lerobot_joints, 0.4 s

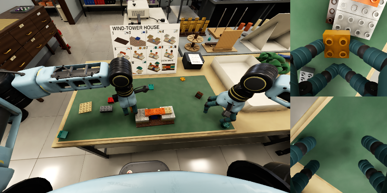R joints 105 96 -108 135 87 -88 -9, 330 -341 92, 1 2 -100, 68 73 3, 56, tips 18 -36 131, 19 37 131, -19 36 131, -19 -35 131. L joints 86 30 -89 117 85 -91 102, 376 49 97, 3 1 -100, -96 -27 -3, 24, tips 19 18 130, 19 -23 131, -19 -5 130, -19 4 130. Torso joints 641. Base. Head -4 54. Camera 126 -7 532, 59 -4 -81, -7 -100 0
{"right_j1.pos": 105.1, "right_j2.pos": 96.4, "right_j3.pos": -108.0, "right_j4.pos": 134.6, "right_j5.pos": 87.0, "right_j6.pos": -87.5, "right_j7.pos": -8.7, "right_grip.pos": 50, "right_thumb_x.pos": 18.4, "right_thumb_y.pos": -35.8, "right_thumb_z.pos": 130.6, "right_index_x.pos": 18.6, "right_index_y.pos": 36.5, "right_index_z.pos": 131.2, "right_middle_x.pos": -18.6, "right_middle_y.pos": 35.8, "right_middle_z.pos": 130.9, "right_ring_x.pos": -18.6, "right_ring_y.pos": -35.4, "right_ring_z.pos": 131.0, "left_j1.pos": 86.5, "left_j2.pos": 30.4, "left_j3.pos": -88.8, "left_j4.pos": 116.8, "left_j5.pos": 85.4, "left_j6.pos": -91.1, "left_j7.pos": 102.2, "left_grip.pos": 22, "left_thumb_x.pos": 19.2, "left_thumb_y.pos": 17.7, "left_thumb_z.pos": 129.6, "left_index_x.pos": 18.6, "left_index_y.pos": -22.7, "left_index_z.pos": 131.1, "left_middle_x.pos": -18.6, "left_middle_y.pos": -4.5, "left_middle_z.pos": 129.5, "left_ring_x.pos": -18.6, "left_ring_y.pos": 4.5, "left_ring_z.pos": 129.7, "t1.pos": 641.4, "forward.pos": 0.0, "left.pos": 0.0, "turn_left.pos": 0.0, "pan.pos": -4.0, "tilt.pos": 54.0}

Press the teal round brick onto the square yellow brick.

{"right_j1.pos": 105.3, "right_j2.pos": 107.3, "right_j3.pos": -113.1, "right_j4.pos": 128.8, "right_j5.pos": 80.8, "right_j6.pos": -85.9, "right_j7.pos": -42.5, "right_grip.pos": 50, "right_thumb_x.pos": 18.4, "right_thumb_y.pos": -35.6, "right_thumb_z.pos": 130.5, "right_index_x.pos": 18.6, "right_index_y.pos": 36.2, "right_index_z.pos": 131.1, "right_middle_x.pos": -18.6, "right_middle_y.pos": 35.9, "right_middle_z.pos": 130.9, "right_ring_x.pos": -18.6, "right_ring_y.pos": -35.0, "right_ring_z.pos": 130.5, "left_j1.pos": 85.9, "left_j2.pos": 23.8, "left_j3.pos": -90.2, "left_j4.pos": 115.4, "left_j5.pos": 83.4, "left_j6.pos": -90.1, "left_j7.pos": 93.5, "left_grip.pos": 9, "left_thumb_x.pos": 18.2, "left_thumb_y.pos": -12.8, "left_thumb_z.pos": 112.9, "left_index_x.pos": 17.6, "left_index_y.pos": 25.3, "left_index_z.pos": 97.1, "left_middle_x.pos": -18.6, "left_middle_y.pos": 33.9, "left_middle_z.pos": 94.0, "left_ring_x.pos": -18.6, "left_ring_y.pos": -33.9, "left_ring_z.pos": 94.2, "t1.pos": 642.1, "forward.pos": -0.1, "left.pos": 0.1, "turn_left.pos": 0.0, "pan.pos": -4.0, "tilt.pos": 54.0}
